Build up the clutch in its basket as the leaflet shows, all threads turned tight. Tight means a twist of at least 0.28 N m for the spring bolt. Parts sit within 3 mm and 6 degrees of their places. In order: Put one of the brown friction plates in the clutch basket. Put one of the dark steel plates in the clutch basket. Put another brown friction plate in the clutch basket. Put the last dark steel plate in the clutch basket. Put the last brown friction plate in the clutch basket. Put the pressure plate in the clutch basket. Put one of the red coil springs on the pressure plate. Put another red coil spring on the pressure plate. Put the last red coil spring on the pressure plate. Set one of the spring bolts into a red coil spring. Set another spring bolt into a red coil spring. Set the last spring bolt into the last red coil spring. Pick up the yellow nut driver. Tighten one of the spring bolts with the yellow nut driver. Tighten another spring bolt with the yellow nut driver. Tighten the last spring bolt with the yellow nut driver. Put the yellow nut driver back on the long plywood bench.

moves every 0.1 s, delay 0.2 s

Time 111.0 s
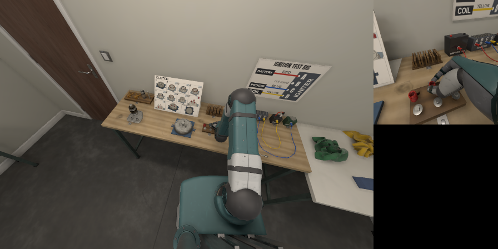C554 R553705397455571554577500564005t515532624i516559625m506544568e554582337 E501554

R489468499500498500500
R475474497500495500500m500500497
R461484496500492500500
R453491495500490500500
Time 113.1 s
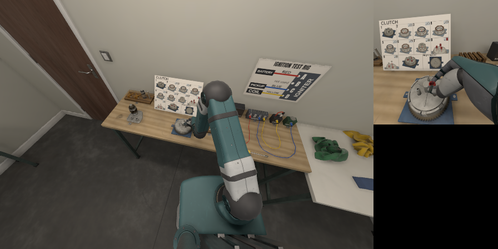C554 R500690391438571533547500588005t515532624i516559625m506545563e526569329 E501554

R503508503500501500500
R502512502
R501515501
R500516500
R500514500
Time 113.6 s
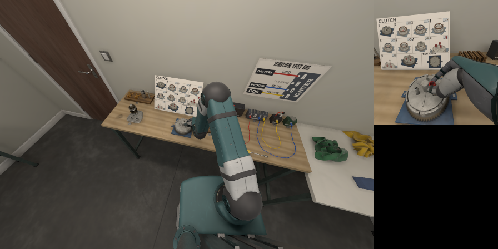C554 R500694391438571534548500588005t515532624i516559625m506545563e525574331 E501554

R501508500
hold
hold
R500500500t502511497
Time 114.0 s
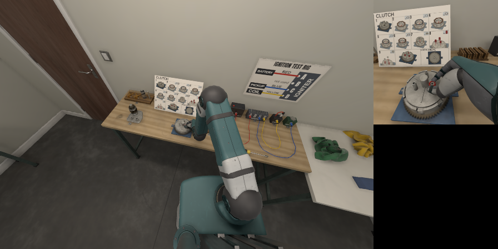C554 R500699391438571534548500588005t515532624i516559625m506545563e525577333 E501554

Rt502508498i501493498
Rt500503499i500498499
Rt499499500i500501500
Rt499497500i500503500
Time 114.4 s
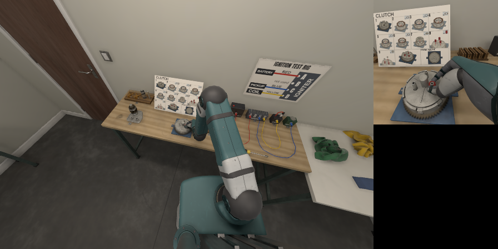C554 R500699391438571534548500588006t516532624i516559626m506545563e525577333 E501554

Rt500495500i500504500
Rt500493500i500508500m500499505
Rt500497500m500499504
Ri500504500m500499507
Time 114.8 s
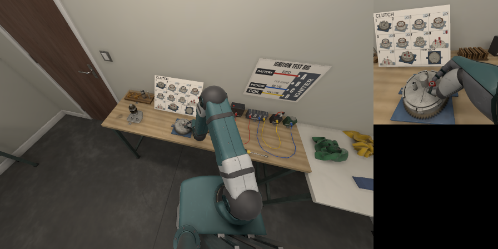C554 R500699391438571534548500588012t515527624i516563626m506545563e525577333 E501554

R501499500i499501500m500500506
R503493498m500500506
R506485497500501500500m500500503
R511477495500502500500m500500502
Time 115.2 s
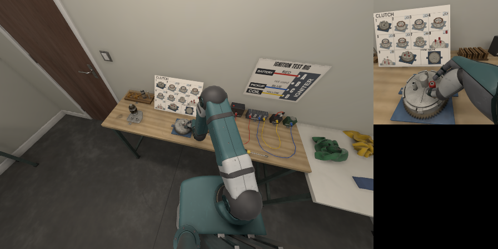C554 R501699391438571534548500588016t515525624i515569626m507543571e525576332 E501554

R518473494499503499500
R532480496498504496500
R544490499497505494500
R550496500497506493500
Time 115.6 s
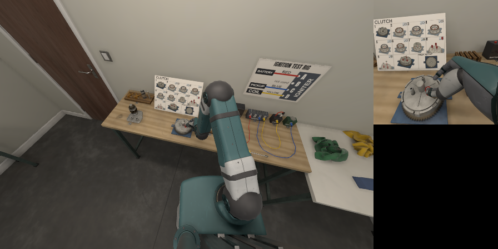C554 R507689389440572535551500586016t515525624i515569626m507543574e531566328 E501554

R552497500496506493500
R553497500495506493500
R553497500495506493500
R553497500495506493500
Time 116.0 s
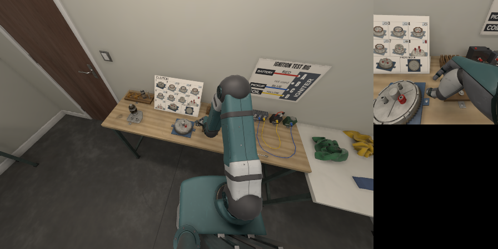C554 R529687389451579536558499581016t515525624i515569626m507543574e542561326 E501554

R554497500495506493500
R554497501495506494500
R553498500495505494500
R549502500495505495500
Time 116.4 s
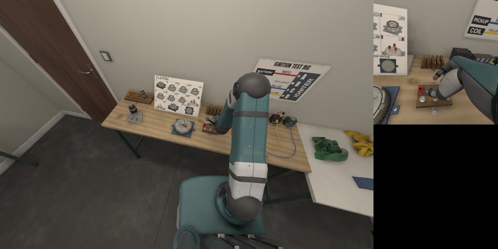C554 R551686389462586534565499576016t515525624i515569626m507543574e553558323 E501554

R542507500495504496500
R526512500
R511513500499501499500
R503509500
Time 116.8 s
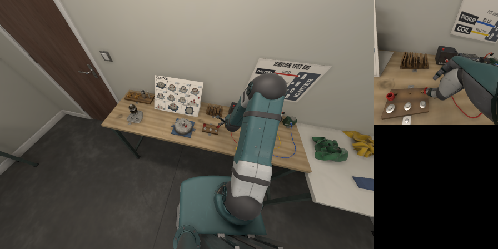C554 R570688389469590530570500572016t515525624i515569626m507543574e561560322 E501554

R501504499
hold
hold
hold
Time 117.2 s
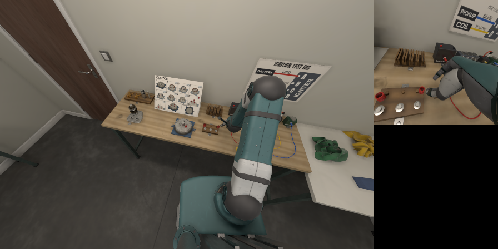C554 R571691389470591530570500572016t515525624i515569626m507543574e562562324 E501554

hold
hold
R498506502500499500500
R495513505
R493520507500498500500
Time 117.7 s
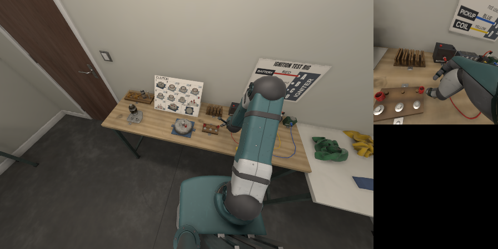C554 R571692389470591529570500572016t515525624i515569626m507543574e562562324 E501554

R492523508500498500500
R493520506500498500500
R494516505
R496512504500499500500
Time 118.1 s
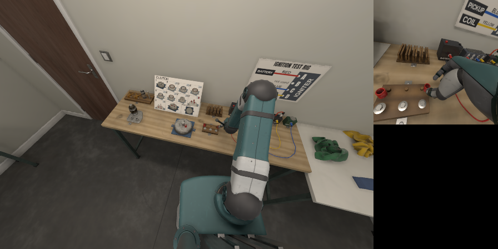C554 R568701392469591528568500574016t515525624i515569626m507543574e561570330 E501554

R497510503
R498506502
hold
hold
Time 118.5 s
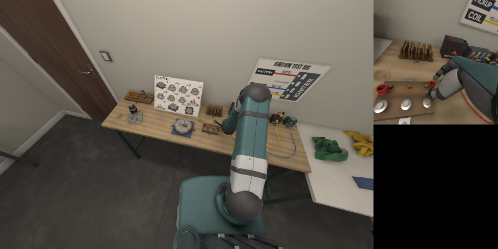C554 R566705394468591528567500574016t515525624i515569626m507543574e561574332 E501554

hold
Rt500504500i500494500
hold
Rt500504500i501493500
Rt500504500i501494500
Ri501494500
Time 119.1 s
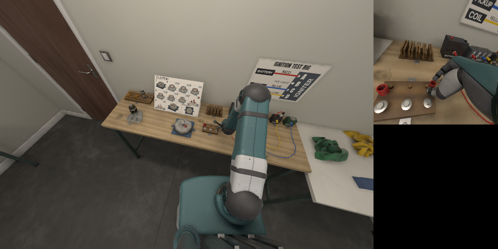C554 R566705394468591528567500574010t515529624i515564626m507543574e561574332 E501554

Rt500503500i501494500
Rt500502499i500496498
Rt500506498i501493497m500500498
Rt501511497i502490496m500500497
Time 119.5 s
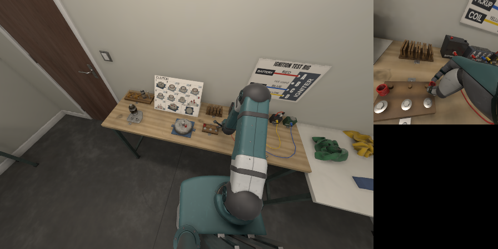C554 R566705394468591528567500574006t515530625i516559627m507543574e561574332 E501554

Rm500500497
Rm500500497
Ri501490497m500500497
R500496500m500500497
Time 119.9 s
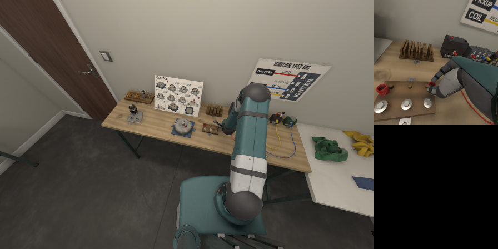C554 R566705394468591528567500574005t516531624i517558625m507544571e561574332 E501554

R500488500
R497478500500499500500m500500497
R491469500500498500500
R479471500500496500500m500500497
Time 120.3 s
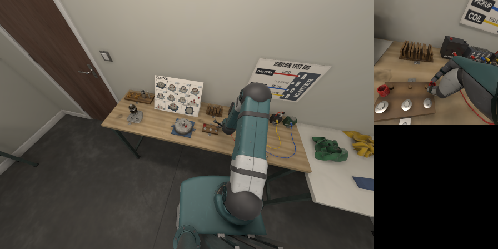C554 R566702394468591528567500574005t516531624i516558626m507544567e560570330 E501554

R463481501500492500500
R452491501500490500500
R448495502500489500500m500501498
R448495501500489500500
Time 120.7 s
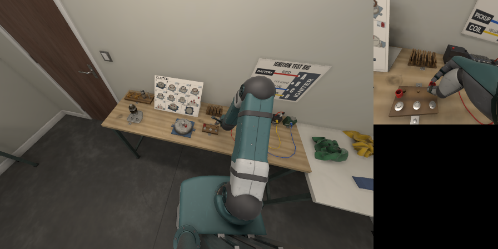C554 R555692394466591525560500580005t516531624i516558626m507544564e552562326 E501554

R447495501500489500500
R446495501500489501500
R447496501500490501500
R447496501500489501500
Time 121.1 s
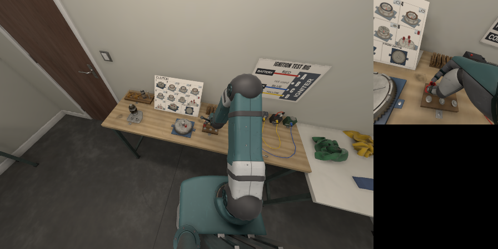C554 R533690394463591519546500589006t516531624i516558626m507545563e541561326 E501554

R447495501500489500500
R447495501500489500500
R446495500500490501500
R448497500500491501500
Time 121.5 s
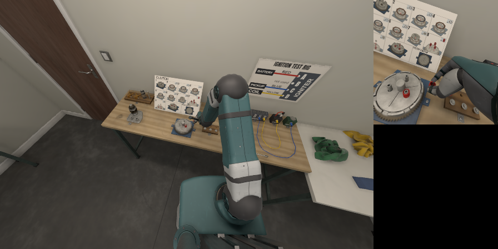C554 R511688394460591513531500595006t516531624i516558626m507545563e531561324 E501554

R452498500500491500500
R464502500500493500500
R481507500
R494509500
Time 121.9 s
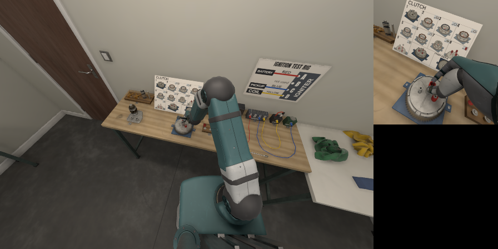C554 R490687395459591507518500598006t516531624i516558626m507545563e522563323 E501554

R499506500
R499502499
hold
R500500500
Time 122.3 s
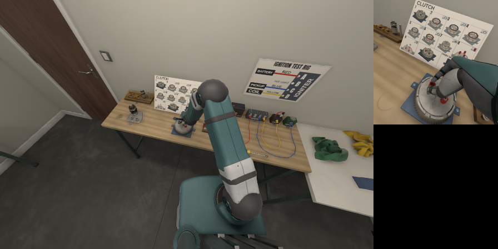C554 R487690394458591507517500599006t516531624i516558626m507545563e521565324 E501554

hold
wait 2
R501504501
R502508503
R501512503
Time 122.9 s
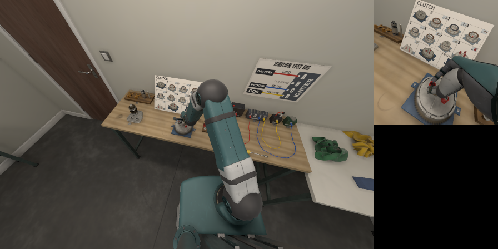C554 R487690395458591507517500599006t516531624i516558626m507545563e521566325 E501554

R500514502
R501516500
R501514500
R501508500
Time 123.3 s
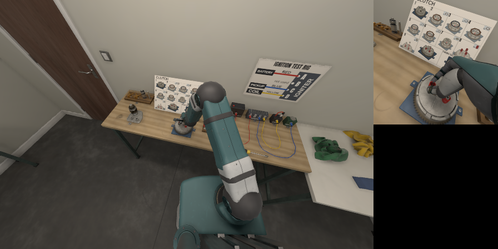C554 R487696395458591507517500599006t516531624i516558626m507545563e520570328 E501554

hold
R500500499
hold
Rt502508498i501493498
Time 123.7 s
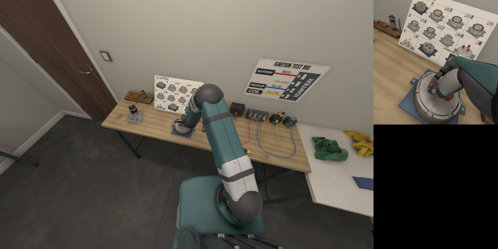C554 R487699395458591507517500599006t516531624i516558626m507545563e520572329 E501554

Rt500503499i500498499
Rt500499500i500501500
Rt500497500i500503500
Rt500495500i500504500
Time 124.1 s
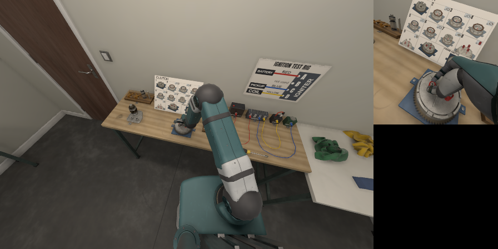C554 R487699395458591507517500599007t516531624i516559626m507545563e520572328 E501554

Rt499493500i499509500m500499505
Rt499497500i499507500m500499504
Rm500499508
R501499500
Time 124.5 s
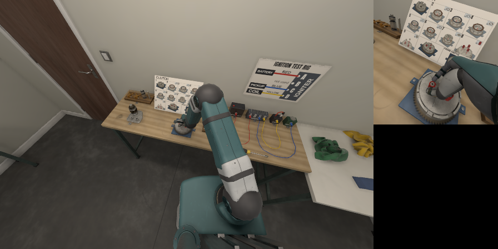C554 R487699395458591507517500599016t515525624i516566626m507544565e520572328 E501554

R502492500m499501504
R504484500m499500502
R507475499501500499500m500500502
R512471498502498496500m500500502
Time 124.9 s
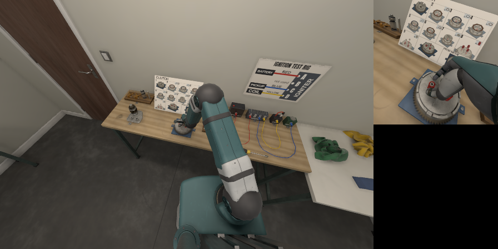C554 R488696395459591507517500599017t515525624i515569626m506544572e521569327 E501554

R519479498504491489500m500500502
R525490497507484482500
R528497497508481479500
R529499498508481478500
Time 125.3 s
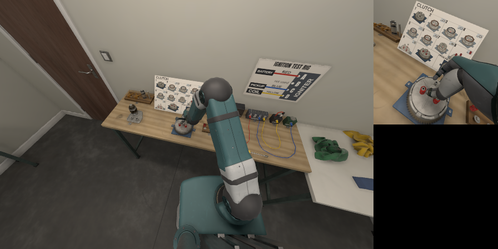C554 R495687395468594508508494600016t515525624i515569626m506543574e525561323 E501554

R529500497508481477500
R529499497508481477500
R529500496508481477500
R529501496507481477500
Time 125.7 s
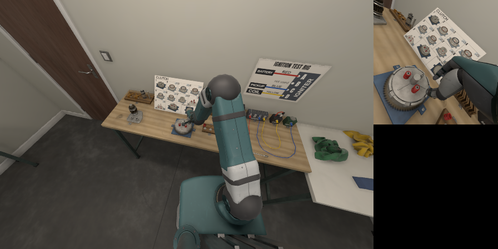C554 R508687393497599516475484596016t515525624i515569626m506543574e530559322 E501554

R529502497506482476500
R529502497506482476500
R529506496506483477500
R526511497505485479500
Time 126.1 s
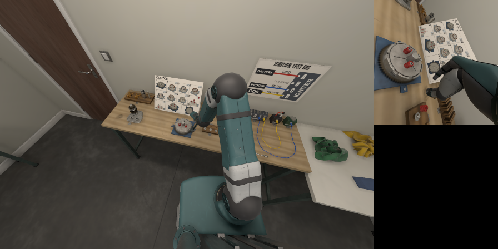C554 R521687392525592529445489583016t515525624i515569626m506543574e534558322 E501554

R517514498503490486500
R507514500
R502509500
R500504500
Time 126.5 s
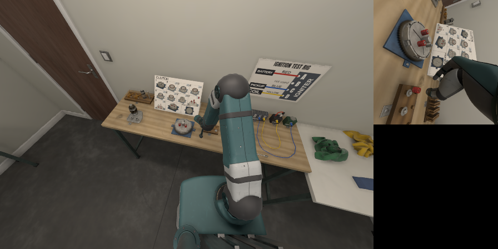C554 R531691392541582540429500571016t515525624i515569626m506543574e535562326 E501554

hold
hold
hold
hold
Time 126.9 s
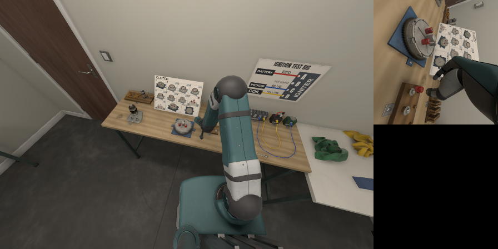C554 R531693392541582540429500571016t515525624i515569626m506543574e535563327 E501554

hold
R503506501500501500500
R507512504
R510518506500502500500
R511520507500503500500
R510518507
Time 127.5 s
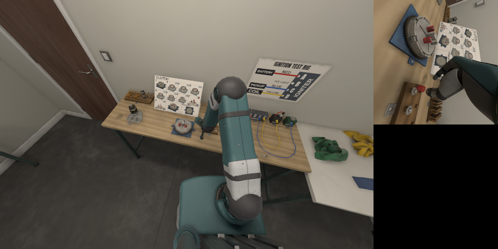C554 R533696393541582540430500572016t515525624i515569626m506543574e536567330 E501554

R507514506500502500500
R505511505
R505509504
hold
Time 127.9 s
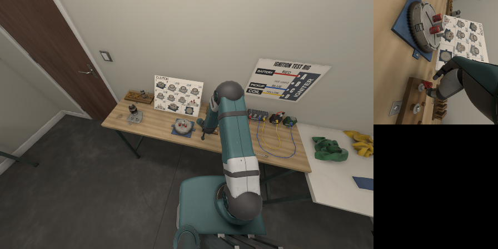C554 R536704395542582538433500574016t515525624i515569626m506543574e538574333 E501554

hold
R500500500
hold
Rt500505500i500494500
hold
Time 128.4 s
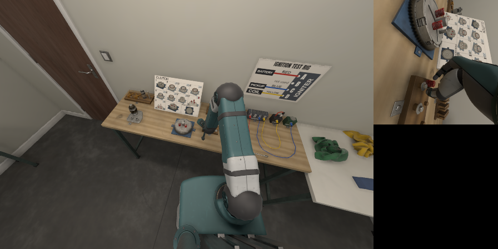C554 R537706396543582538433500574016t515525624i515569626m506543574e538575334 E501554

Ri500493500
Rt500504500i500493500
Ri501493499
Rt500504500i501493499
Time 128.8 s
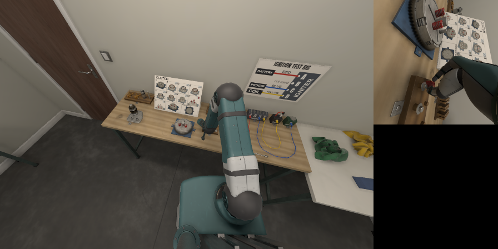C554 R537706396543582538433500574007t515530624i515561626m506543574e538575334 E501554

Rt500504500i501495500
Rt500503499i500497499
Rt501505498i501495498m500500497
Rt501506498
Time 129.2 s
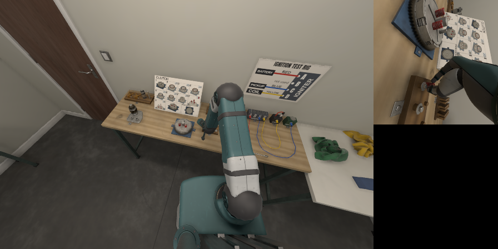C554 R537705396543582538433500574003t515532625i516557626m506543574e538575334 E501554

R500499500t501508498i501492498m500500497
R500493500m500500497
R500485500m500500497
R496474500m500500497
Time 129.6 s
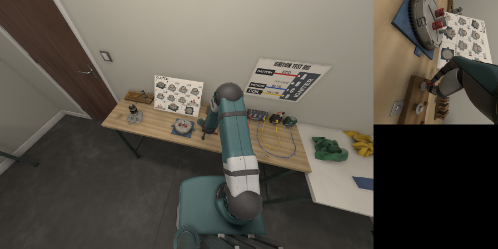C554 R537704396543582538433500574002t515533624i516556626m506543570e538574333 E501554

R490467502500498500500t500508498m500500497
R475473504500495500500t500504499i501496498m500500497
R461483506500492500500t500504499i501496498m500500497
R463492506500493500500t500500501i500500501m500500508
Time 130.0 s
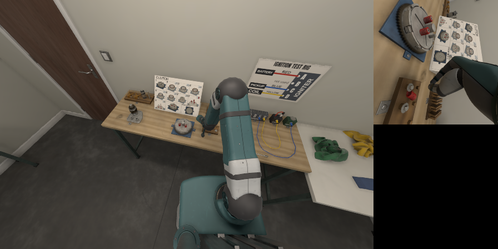C554 R532693397541582540430500572000t516538623i517550624m506544567e536565328 E501554

R480496503i499501502
R495499500500499500500t500502501
Rt500503501i500499500
Rt499504501
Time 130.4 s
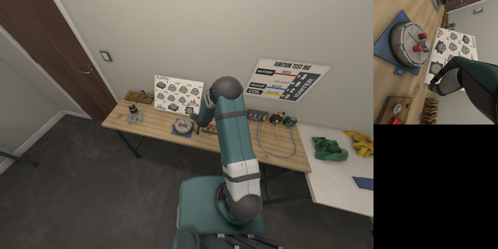C554 R522690399539582542426500567000t515538624i517552626m506543574e532564326 E501554

R500500500
R504500499499504504500t500500499i500501500
R509500498498510509500t500493500i499509501
R513500496498516514500t500486499i498516500
